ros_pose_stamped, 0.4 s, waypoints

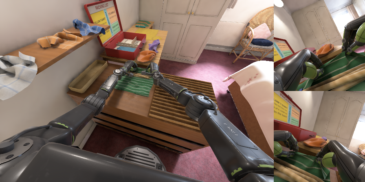R 753 58 753, 58 41 -70, 79 -8 60, 0, tips 14 42 125, 21 51 126, 4 49 126, -12 47 122, -27 49 109. L 774 171 736, 63 -36 -69, -71 7 -70, 7, tips 15 -36 124, 21 -57 126, 4 -59 125, -12 -57 122, -28 -59 109. Base. Head 12 50. Camera 99 17 1233, 63 13 -77, 21 -98 0
right_pose: {position: {x: 0.7531, y: 0.0581, z: 0.7531}, orientation: {x: 0.630, y: 0.674, z: 0.378, w: 0.076}}
right_gripper: {position: 0.0000}
right_thumb: {thumb_x: 0.0138, thumb_y: 0.0418, thumb_z: 0.1247}
right_index: {index_x: 0.0207, index_y: 0.0507, index_z: 0.1257}
right_middle: {middle_x: 0.0040, middle_y: 0.0490, middle_z: 0.1260}
right_ring: {ring_x: -0.0123, ring_y: 0.0473, ring_z: 0.1219}
right_little: {little_x: -0.0274, little_y: 0.0488, little_z: 0.1095}
left_pose: {position: {x: 0.7740, y: 0.1711, z: 0.7362}, orientation: {x: -0.572, y: 0.718, z: -0.369, w: 0.145}}
left_gripper: {position: 0.0071}
left_thumb: {thumb_x: 0.0154, thumb_y: -0.0358, thumb_z: 0.1245}
left_index: {index_x: 0.0206, index_y: -0.0571, index_z: 0.1258}
left_middle: {middle_x: 0.0041, middle_y: -0.0587, middle_z: 0.1254}
left_ring: {ring_x: -0.0121, ring_y: -0.0572, ring_z: 0.1220}
left_little: {little_x: -0.0280, little_y: -0.0591, little_z: 0.1093}
base: {forward: 0.0000, left: 0.0000, turn_left: 0.000}
head: {pan: 0.208, tilt: 0.872}

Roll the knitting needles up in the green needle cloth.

right_pose: {position: {x: 0.7530, y: 0.0587, z: 0.7534}, orientation: {x: 0.632, y: 0.673, z: 0.375, w: 0.081}}
right_thumb: {thumb_x: 0.0173, thumb_y: 0.0611, thumb_z: 0.1172}
right_index: {index_x: 0.0205, index_y: 0.0401, index_z: 0.1211}
right_middle: {middle_x: 0.0046, middle_y: 0.0426, middle_z: 0.1227}
right_ring: {ring_x: -0.0123, ring_y: 0.0472, ring_z: 0.1219}
right_little: {little_x: -0.0275, little_y: 0.0488, little_z: 0.1095}
left_pose: {position: {x: 0.7726, y: 0.1712, z: 0.7366}, orientation: {x: -0.575, y: 0.720, z: -0.362, w: 0.140}}
left_gripper: {position: 0.0000}
left_thumb: {thumb_x: 0.0169, thumb_y: -0.0507, thumb_z: 0.1193}
left_index: {index_x: 0.0207, index_y: -0.0481, index_z: 0.1226}
left_middle: {middle_x: 0.0041, middle_y: -0.0542, middle_z: 0.1237}
left_ring: {ring_x: -0.0121, ring_y: -0.0520, ring_z: 0.1220}
left_little: {little_x: -0.0275, little_y: -0.0539, little_z: 0.1093}
base: {forward: -0.0001, left: 0.0000, turn_left: 0.000}
head: {pan: 0.206, tilt: 0.872}
